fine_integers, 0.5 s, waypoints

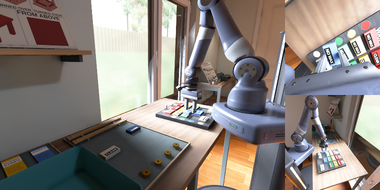R 219 -214 86, 1 0 -100, 51 -86 0, 39. Base. Camera 603 597 395, -12 -96 -24, -99 13 -1
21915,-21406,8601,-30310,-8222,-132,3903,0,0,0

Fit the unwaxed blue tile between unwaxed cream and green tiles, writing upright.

17816,-23180,5536,-29084,-11952,-26,3003,7,3,4
